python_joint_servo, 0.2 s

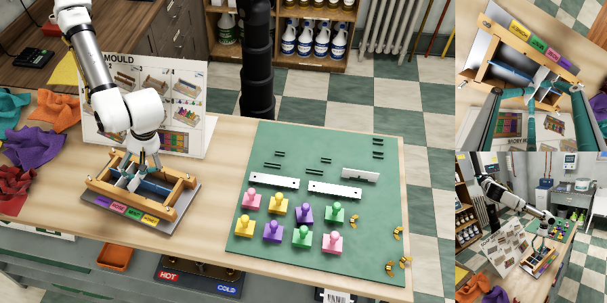R joints 29 100 -64 85 -88 70 -36, 227 -679 81, -27 -11 -96, -87 -40 29, 24, tips 0 3 196, 21 14 200, -21 14 200. Torso joints 497. Base. Camera 899 -878 914, -51 39 -76, 66 75 -6
arm.servo_j([0.501, 1.745, -1.123, 1.486, -1.535, 1.215, -0.626])
arm.gripper.move(0.024)
arm.move_thumb(0.000, 0.003, 0.196)
arm.move_index(0.021, 0.014, 0.200)
arm.move_middle(-0.021, 0.014, 0.200)
torso.move(0.497)
base.move(0.000, 0.000, 0.000)

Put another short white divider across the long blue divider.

arm.servo_j([0.495, 1.733, -1.128, 1.476, -1.540, 1.204, -0.625])
arm.gripper.move(0.022)
arm.move_thumb(0.000, 0.017, 0.189)
arm.move_index(0.017, 0.002, 0.197)
arm.move_middle(-0.018, 0.001, 0.197)
